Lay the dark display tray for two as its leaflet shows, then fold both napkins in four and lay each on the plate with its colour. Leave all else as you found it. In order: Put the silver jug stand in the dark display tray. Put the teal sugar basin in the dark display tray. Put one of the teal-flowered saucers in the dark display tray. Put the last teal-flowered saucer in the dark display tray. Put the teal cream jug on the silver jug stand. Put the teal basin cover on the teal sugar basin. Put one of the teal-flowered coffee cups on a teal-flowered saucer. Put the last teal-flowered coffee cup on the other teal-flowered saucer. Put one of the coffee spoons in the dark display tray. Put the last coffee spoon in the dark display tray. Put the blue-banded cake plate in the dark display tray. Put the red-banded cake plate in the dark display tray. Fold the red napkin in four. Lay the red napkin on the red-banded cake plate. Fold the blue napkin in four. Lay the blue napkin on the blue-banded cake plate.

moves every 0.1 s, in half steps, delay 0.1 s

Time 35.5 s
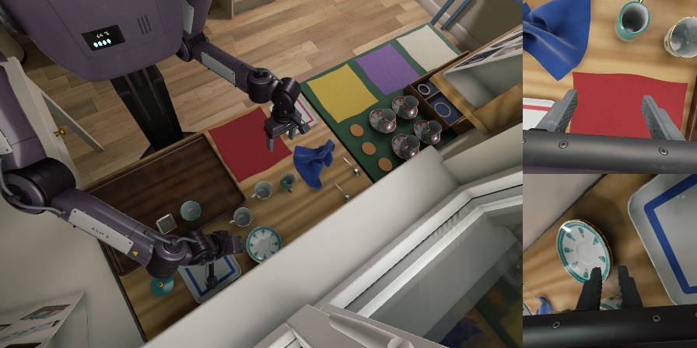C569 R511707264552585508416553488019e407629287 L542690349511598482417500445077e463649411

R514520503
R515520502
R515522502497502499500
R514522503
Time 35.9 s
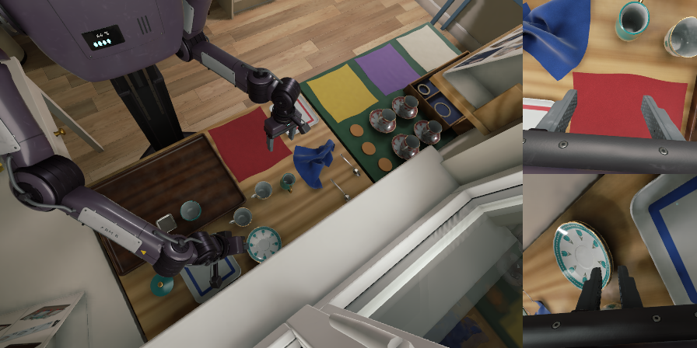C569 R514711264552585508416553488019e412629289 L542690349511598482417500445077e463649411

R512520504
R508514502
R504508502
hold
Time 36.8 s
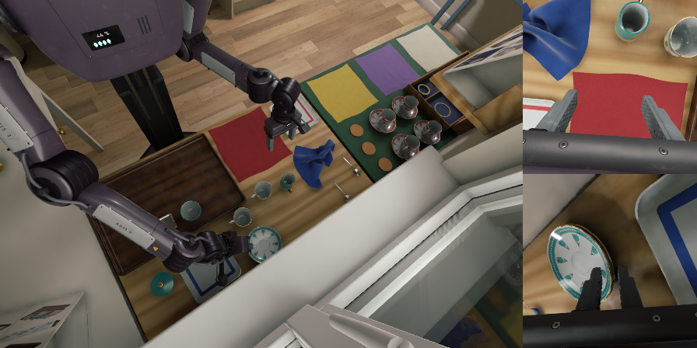C569 R517716264552585507416553488019e418628291 L542690349511598482417500445077e463649411

hold
hold
hold
hold
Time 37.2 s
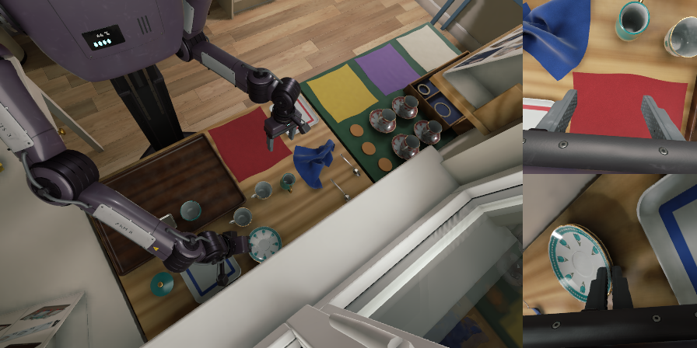C569 R517716264553585507416553488005e419628291 L542690349511598482417500445077e463649411

hold
hold
R497496502501500497500
R497494502502500496500
R498492501501500494500
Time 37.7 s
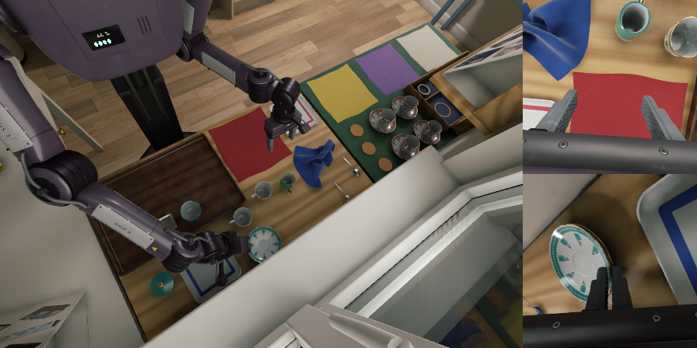C569 R517716264554584507417554488004e418629291 L542690349511598482417500445077e463649411

R498492501501500494500
R498492501501500494500
R498490501500500493500
R498490501502500492500
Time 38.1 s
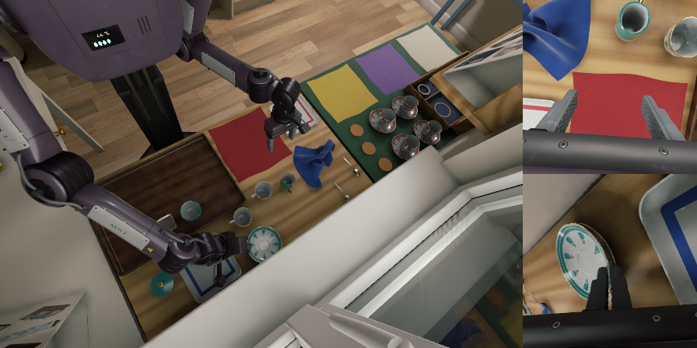C569 R517714264558581509420558488004e415630291 L542690349511598482417500445077e463649411

R497492502502500492500
R497492502500500493500
R498490501499500491500
R499490503501500490500
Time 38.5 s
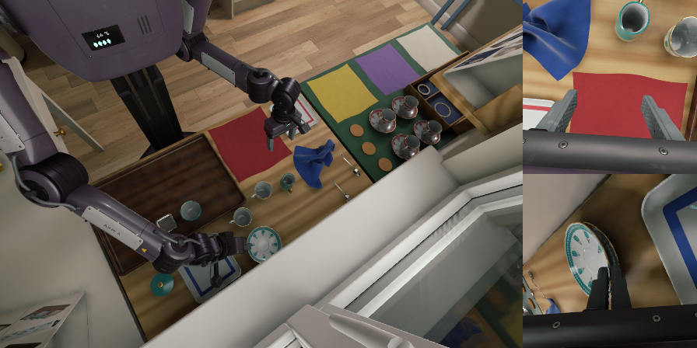C569 R517712264563577509424564489003e412631291 L542690349511598482417500445077e463649411

R498492501502500492500
R498492501502500492500
R498490501502500492500
R499490503502500492500
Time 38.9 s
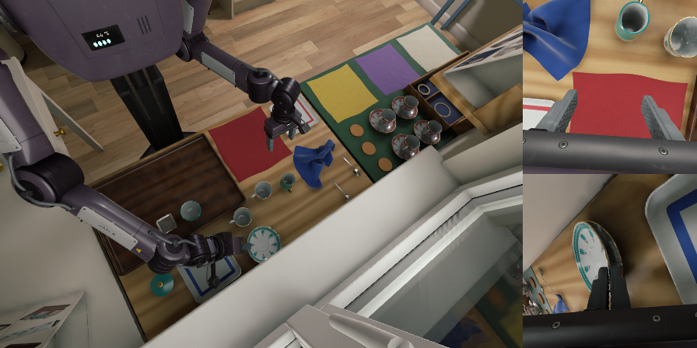C569 R517711264568573510428569490002e409632291 L542690349511598482417500445077e463649411

R499492503500500493500
R498494501500500496500
hold
hold
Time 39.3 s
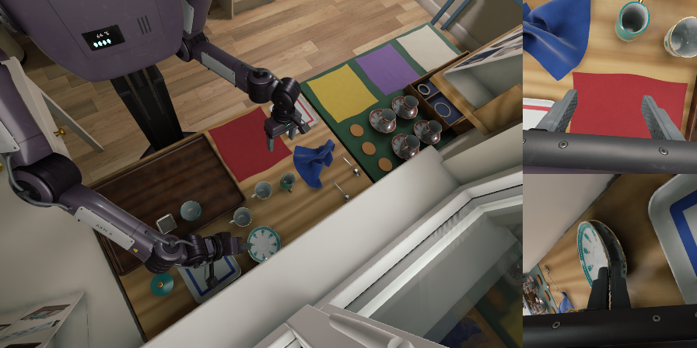C569 R517710264571570511431571490002e407633292 L542690349511598482417500445077e463649411

hold
R499496503500500496500
R499492503500500493500
R497492502502500492500
R497490502502500492500
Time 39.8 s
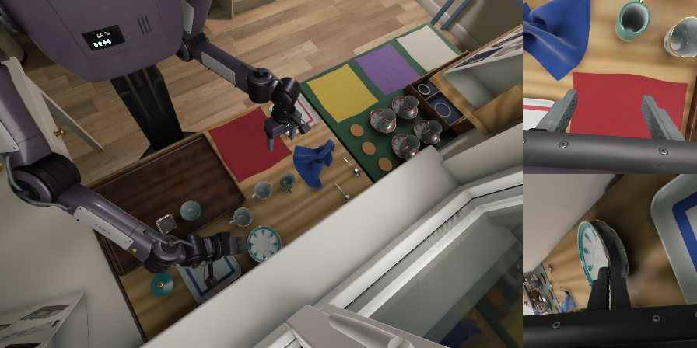C569 R517709264573568511433574490002e406634292 L542690349511598482417500445077e463649411

R498490501502500492500
R498490501500500493500
R498492501500500493500
R499490503501500490500
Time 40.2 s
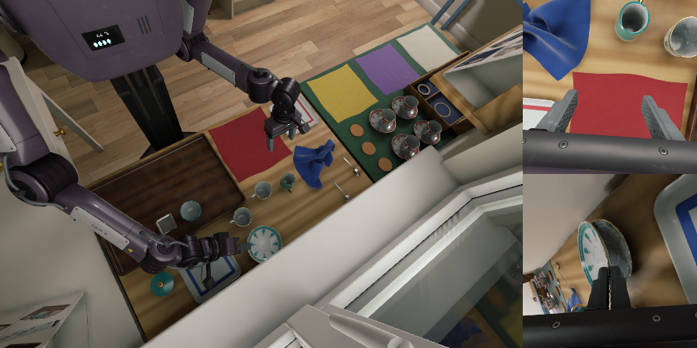C569 R517708264576564512437577491002e405635292 L542690349511598482417500445077e463649411

R498492501501500490500
R497492502500500493500
hold
hold
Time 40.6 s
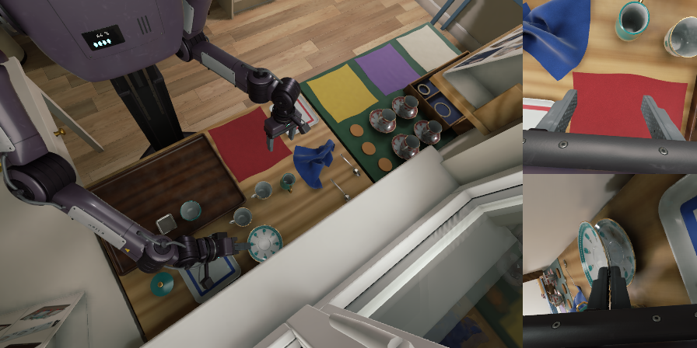C569 R517707264580559512442581491002e403636293 L542690349511598482417500445077e463649411

hold
R496494500502502499500e494496494
R487490498502504499500
R476484496499506498500
